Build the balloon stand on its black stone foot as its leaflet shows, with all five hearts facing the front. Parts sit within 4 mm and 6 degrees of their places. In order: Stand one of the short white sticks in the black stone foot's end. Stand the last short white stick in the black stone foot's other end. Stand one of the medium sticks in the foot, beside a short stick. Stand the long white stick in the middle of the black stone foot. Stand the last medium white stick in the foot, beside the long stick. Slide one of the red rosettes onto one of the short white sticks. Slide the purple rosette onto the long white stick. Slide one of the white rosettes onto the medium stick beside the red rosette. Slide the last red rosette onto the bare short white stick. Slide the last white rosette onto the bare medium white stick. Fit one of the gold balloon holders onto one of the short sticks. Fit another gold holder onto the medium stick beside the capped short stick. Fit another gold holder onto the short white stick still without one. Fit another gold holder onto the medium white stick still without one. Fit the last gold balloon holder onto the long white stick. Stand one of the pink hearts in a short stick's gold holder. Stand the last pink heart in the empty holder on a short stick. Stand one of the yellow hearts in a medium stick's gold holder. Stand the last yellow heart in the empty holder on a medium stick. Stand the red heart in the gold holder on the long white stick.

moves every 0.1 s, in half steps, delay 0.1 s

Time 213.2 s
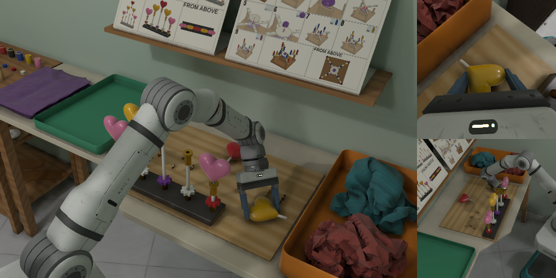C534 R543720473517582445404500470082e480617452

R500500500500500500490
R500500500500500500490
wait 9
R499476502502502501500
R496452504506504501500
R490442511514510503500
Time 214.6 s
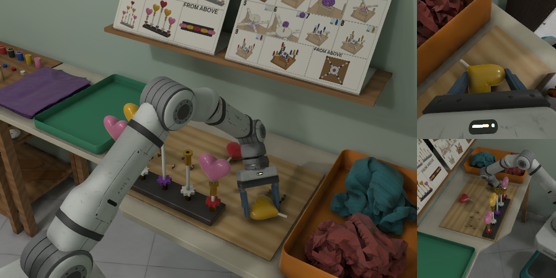C534 R543717474516582446404500471082e479616452

R484446519521516506500
R481450524525520508500
R478452527529520510500
R475454528530520511500
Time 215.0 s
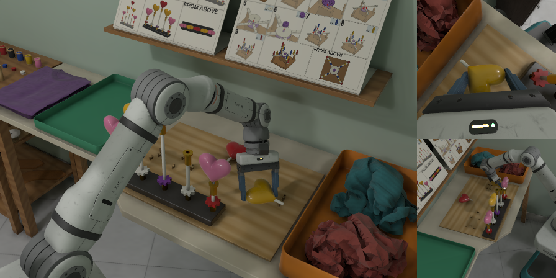C534 R540705478507591458402500483082e476609447

R475456528531522509500
R472458524530522508500
R469460522529522510500
R468462520530520511500
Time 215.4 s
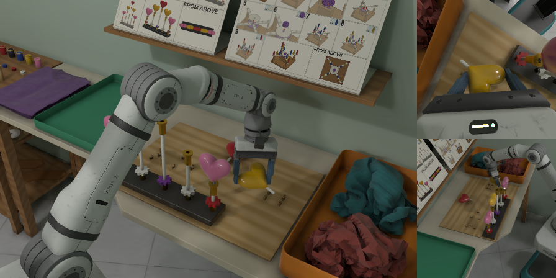C534 R534696483496598479400495498082e473603440

R468462520531520509500
R464460518531522509500
R465460516531522509500
R463460515531520509500
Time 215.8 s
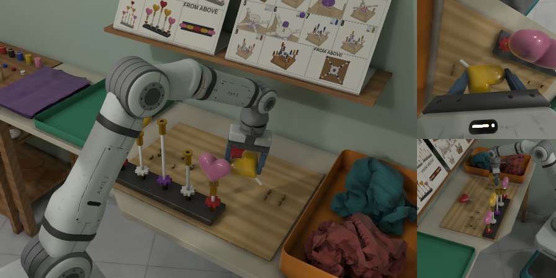C534 R527688487488599503401488511082e467596432

R463462515530520508500
R462460514530522508500
R462460512531522509500
R462460512531522509500
